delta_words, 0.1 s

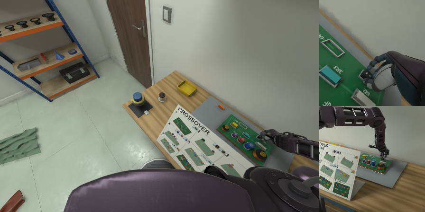R 611 637 182, 0 100 0, 73 0 68, 17, tips 15 24 103, 22 59 105, 0 49 103, -9 36 47, -18 35 43. Base. Camera 694, 0 84 54, 100 0 0

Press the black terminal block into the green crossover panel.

R left 1 up 1 away 2 tipaway 0 open 15t499493501i499501500m505517501r500498506l501498505 B500500500
